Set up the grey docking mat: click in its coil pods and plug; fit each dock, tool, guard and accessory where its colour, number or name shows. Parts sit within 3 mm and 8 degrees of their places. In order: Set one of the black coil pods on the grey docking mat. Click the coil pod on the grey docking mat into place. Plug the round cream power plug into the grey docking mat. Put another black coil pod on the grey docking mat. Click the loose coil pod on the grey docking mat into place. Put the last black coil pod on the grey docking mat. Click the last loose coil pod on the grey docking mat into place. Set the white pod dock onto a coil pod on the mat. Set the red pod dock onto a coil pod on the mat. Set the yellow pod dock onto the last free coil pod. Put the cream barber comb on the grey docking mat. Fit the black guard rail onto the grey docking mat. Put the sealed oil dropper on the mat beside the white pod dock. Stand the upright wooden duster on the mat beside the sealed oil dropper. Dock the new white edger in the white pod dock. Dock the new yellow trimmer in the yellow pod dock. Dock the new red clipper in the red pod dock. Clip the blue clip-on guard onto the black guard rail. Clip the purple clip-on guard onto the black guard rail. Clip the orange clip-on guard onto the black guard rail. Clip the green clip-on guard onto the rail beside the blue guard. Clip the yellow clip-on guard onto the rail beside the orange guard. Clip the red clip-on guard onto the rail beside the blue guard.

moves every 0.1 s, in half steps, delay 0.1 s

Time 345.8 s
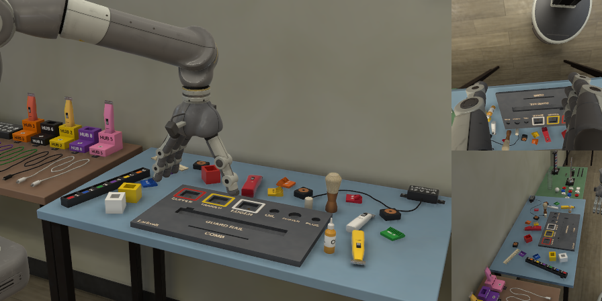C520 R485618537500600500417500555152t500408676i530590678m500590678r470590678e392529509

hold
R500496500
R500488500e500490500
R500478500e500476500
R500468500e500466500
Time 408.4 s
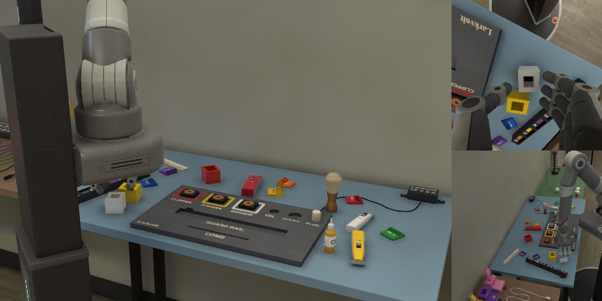C520 R419663633501600500400501504058t500458676i530539678m500539678r470539678e428496617

hold
R500500500500500500500
hold
R500504500
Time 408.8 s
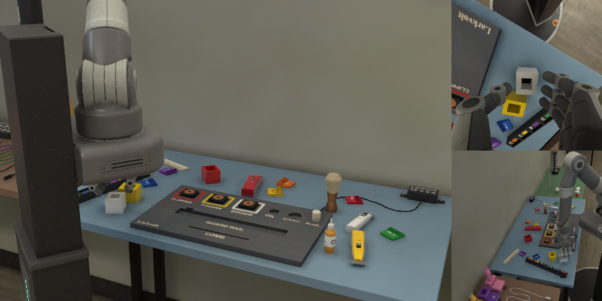C520 R418664633500600500400500501058t500458676i530539678m500539678r470539678e427497618

R500518500
R501532498
R501536498
R500534500
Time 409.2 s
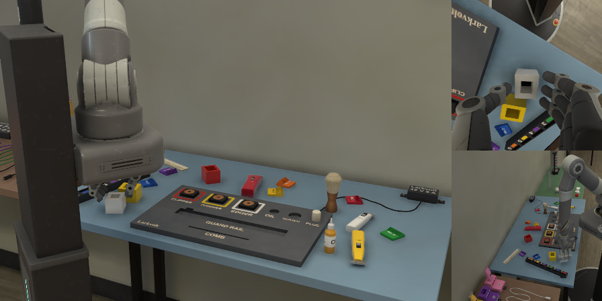C520 R418669633500600499400500501058t500458676i530539678m500539678r470539678e423500621

R502520501
hold
hold
hold
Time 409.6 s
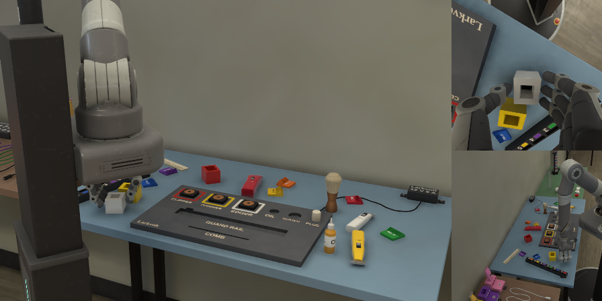C520 R418672633500600500400500501058t500458676i530539678m500539678r470539678e419505625

Rt500505499i500496500m500496500r500496500
Rt500511499i500490500m500489500r500490500
Rt500504499i500499500m500499500r500499500
Rt500502500i500498500m500498500r500498500
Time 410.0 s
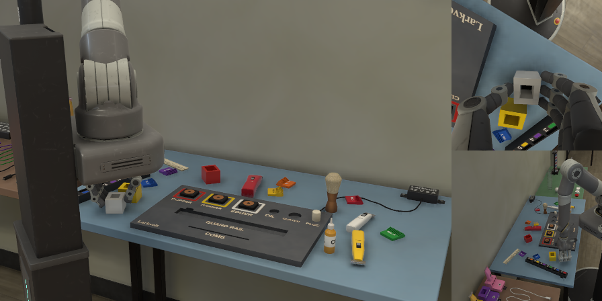C520 R418672633500600500400500501047t500463676i530534678m500534678r470534678e419505624

Rt500503500i500499500m500498500r500499500
Rt500508498i500495499m500495499r500495499
Rt500512497i500494499m500493499r500494499
Rt500512497i500494499r500494499
R500498500i500494499r500494499
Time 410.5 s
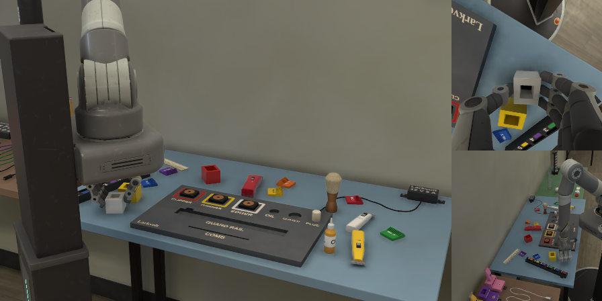C520 R418672633500600500400500501046t500465675i530533678m500533678r470534678e419505624

R500486500
R506468499500504500500
R530448497500518500500
R558438498500532500500
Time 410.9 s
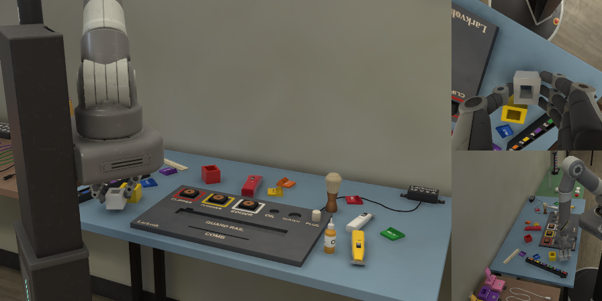C520 R419667633500600500400500504045t500465675i530533678m500533678r470533678e422501622

R589454496500548500500
R610478497500562500500
R619492498499568502500
R620498496499568502500
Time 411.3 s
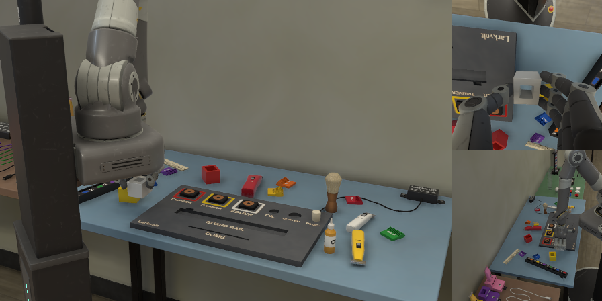C520 R440659632500600500410500543045t500465675i530533678m500533678r470533678e442493613

R620500496500568500500
R620500496501568498500
R621498497498570499500
R621498497498568499500e563508473
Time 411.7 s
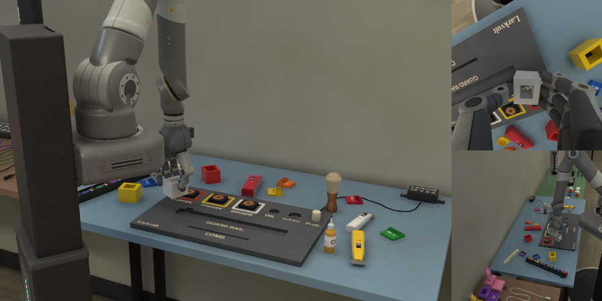C520 R467659632499600500445499583045t500465675i530533678m500533678r470533678e462494608

R620498496501568498500e553510474
R617498497501568498500e552512476
R619498498500568500500e549516481
R619500498500566500500
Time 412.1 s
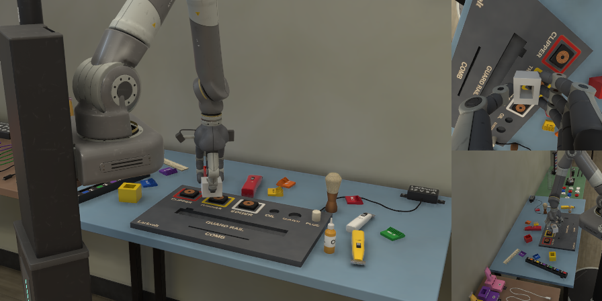C520 R493658631499600500495500600045t500465675i530533678m500533678r470533678e476496601

R610506497500562500500
R595514498498554499500
R559524499499534497500
R523528500501514498500
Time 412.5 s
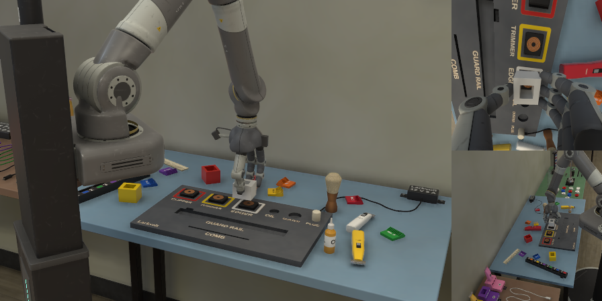C520 R516661631499600500539501592045t500465675i530533678m500533678r470533678e486502600

R504516500
hold
R498500499
hold
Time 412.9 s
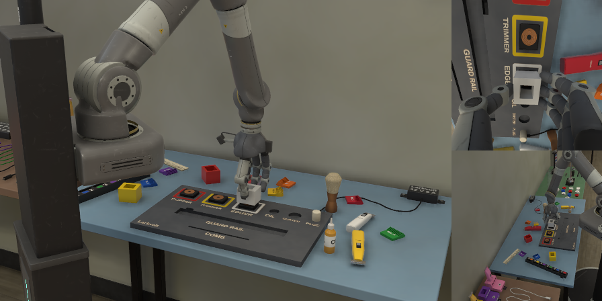C520 R518664631499600500542500591045t500465675i530533678m500533678r470533678e489505601

hold
R500498500501500498500
hold
hold
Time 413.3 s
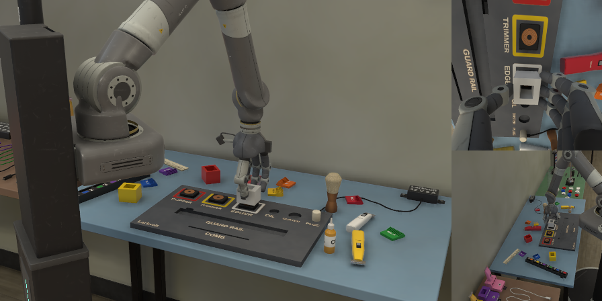C520 R518664631500600501542499591045t500465675i530533678m500533678r470533678e489505601

hold
R500504500500502500500
R500510500
R500514500
R500512500
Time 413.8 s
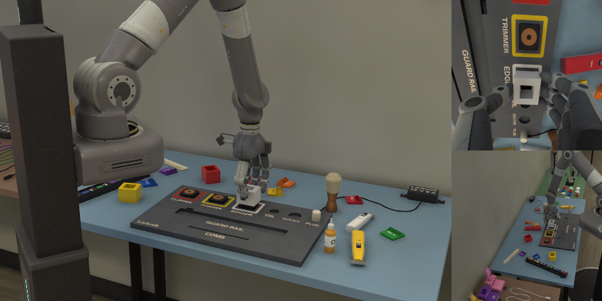C520 R518665631500600501542499591045t500465675i530533678m500533678r470533678e489505602

R500512500
R500512500
R500508500
hold
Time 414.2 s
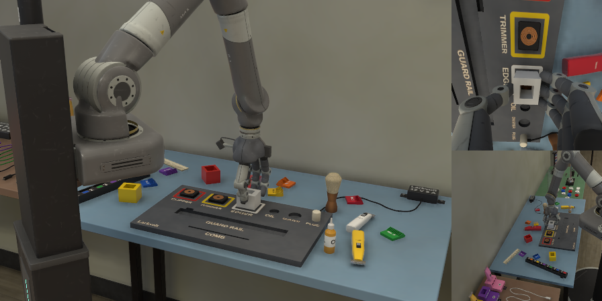C520 R518668631500600501542499591045t500465675i530533678m500533678r470533678e491508603

hold
Rt500508498i500495499m500495499r500496499
Rt500503500i500498500m500498500r500498500
Rt500499500i500501500m500501500r500501500
Rt500498500i500502500m500502500r500502500
Rt500497500i500504500m500504500r500504500
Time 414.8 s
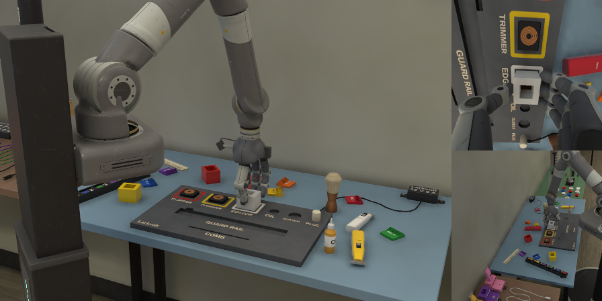C520 R518668631500600501542499591048t500463676i530534678m500534678r470534678e491508603

Rt500496500i500504500m500504500r500504500
hold
Ri500502500m500503500r500502500
R500498500
R500488500t500499500i500501500m500501500r500501500
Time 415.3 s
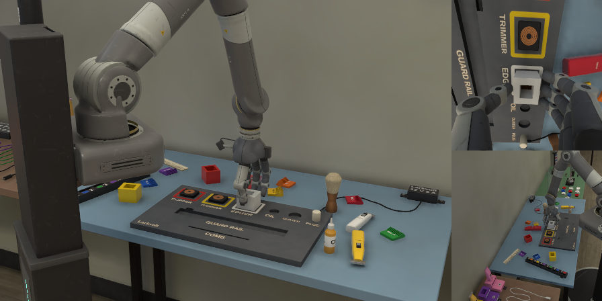C520 R518668631500600501542499591056t500460676i530538678m500539678r470538678e491508603

R498474503500502500500
R488456523500510500500
R476448546500518500500
R465460572500528500500
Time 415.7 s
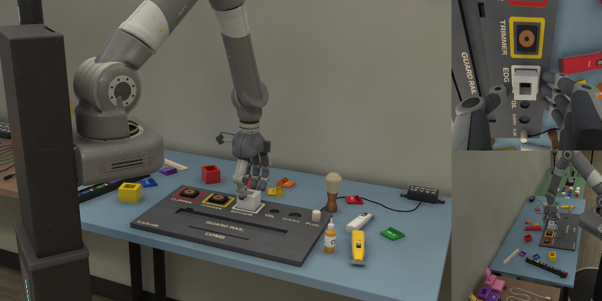C520 R516662633500600501545499589057t500459676i530539678m500539678r470539678e487504602

R457480589500534500500
R452498597499536502500
R449506598499538502500
R449506598500538500500
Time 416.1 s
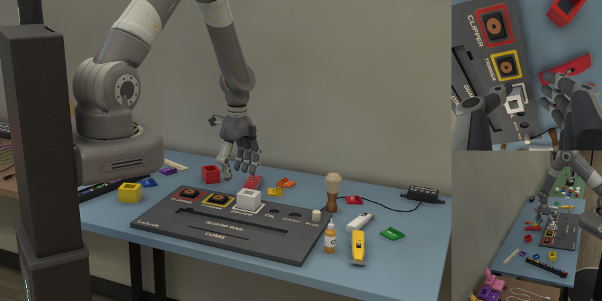C520 R507657651500600501566500575057t500459676i530539678m500539678r470539678e475503612

R449506598500538500500
R452508597500538500500
R453508596501536498500
R455510588501532498500
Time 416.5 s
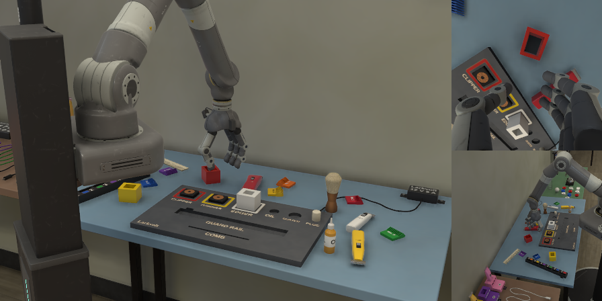C520 R496659673500600500585501552057t500459676i530539678m500539678r470539678e464510625

R461514575500528500500
R478520547502518501500
R491522523502508501500
R499512506
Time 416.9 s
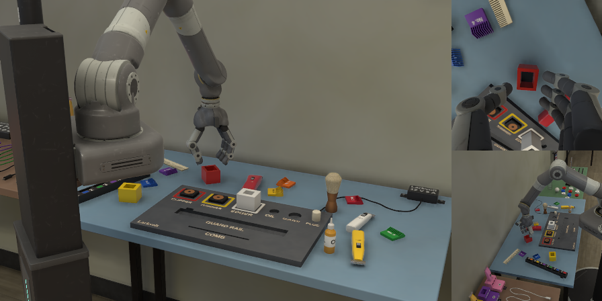C520 R488662690500600499594500533057t500459676i530539678m500539678r470539678e456518634

hold
R499500497501500498500
hold
hold
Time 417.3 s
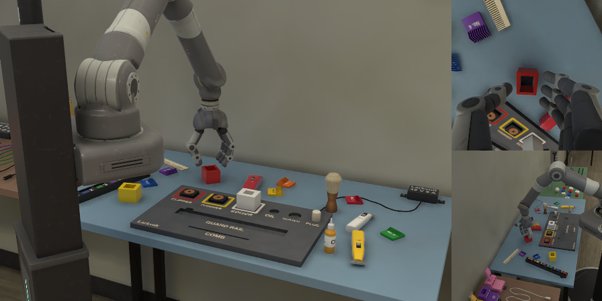C520 R488664690500600500595500532057t500459676i530539678m500539678r470539678e455519635

R502498501
hold
R501508498
R501526498
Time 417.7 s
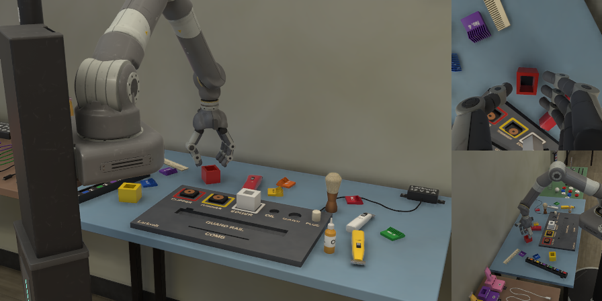C520 R488664690500600500595500532057t500459676i530539678m500539678r470539678e455519635

R503536499
R502538501500502500500
R500528500
R498512499
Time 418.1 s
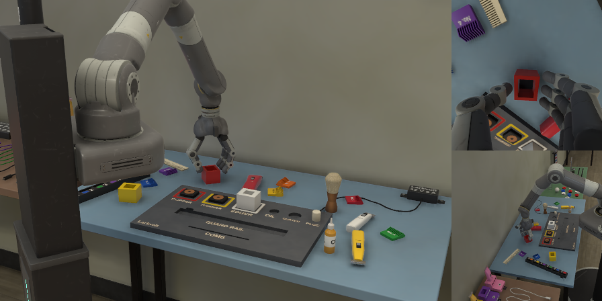C520 R488671690500600500595500532057t500459676i530539678m500539678r470539678e457524637

hold
hold
hold
R500500500t500508500i500492500m500491500r500492500
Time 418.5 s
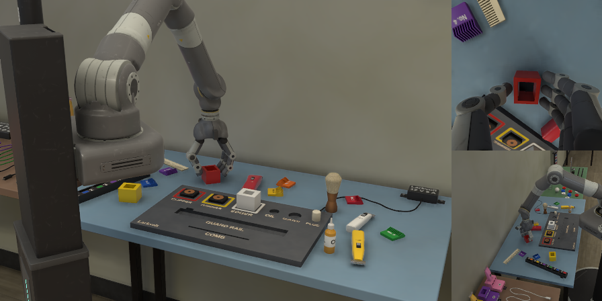C520 R488672690500600500595500532057t500459676i530539678m500539678r470539678e457525638

Rt500502500i500499500m500499500r500499500
Rt500506499i500497499m500497499r500497499
Rt500505500i500495500m500494500r500495500
Ri500496500m500495500r500496500
Rt500500501i500501500m500501500r500501500
Rt500505499i500500499m500499499r500500499
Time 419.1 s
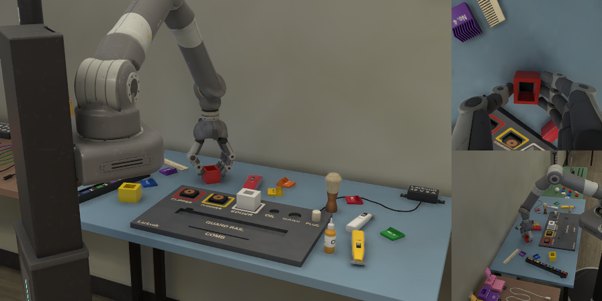C520 R488672690500600500595500532047t500463676i530534678m500534679r470534678e457525638

Rt500510497i500497499m500496498r500497499
Rt500512497i500494499m500494499r500495499
hold
R498492496500498500500i500494499m500493499r500494499
R496480491500494500500t500511497
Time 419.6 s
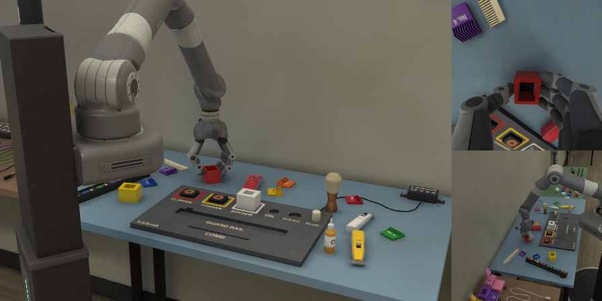C520 R488672690500600500595500532046t500466675i530534678m500534678r470535677e457525638

R488468467500480500500
R472464431500460500500i500494499
R463466404500444500500
R457470391499434502500
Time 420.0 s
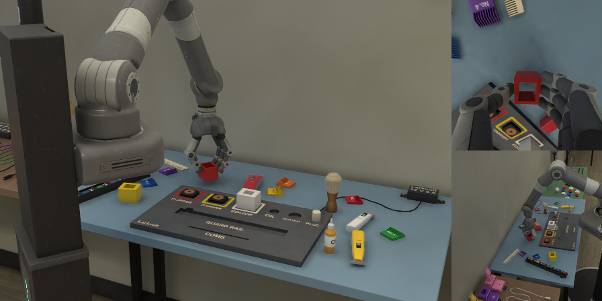C520 R485666682501600500588499547045t500466675i530534678m500534678r470534677e457516632

R454478392499434502500
R456484396498438499500
R466496418498450499500
R480514452497470501500
